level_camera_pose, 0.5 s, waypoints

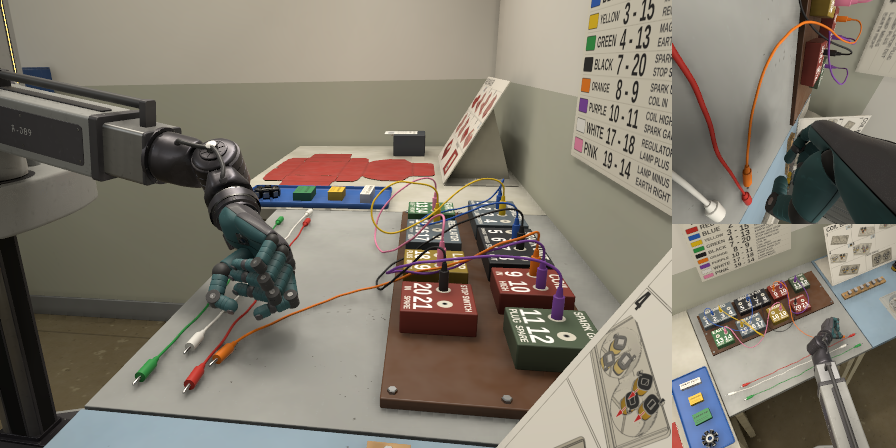R -112 266 505, -29 53 -80, 95 10 -28, 6, tips 18 30 104, 18 65 105, 6 36 87, -8 31 78, -18 32 70. Base. Camera 314, -1 30 95, 100 2 0
R472566376471553420595510472006t500500500i500500500m500500500r500500500l500500500 B500500500

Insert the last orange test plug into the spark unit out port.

R467569375465553423593511465006t500499500m500500499l500501501
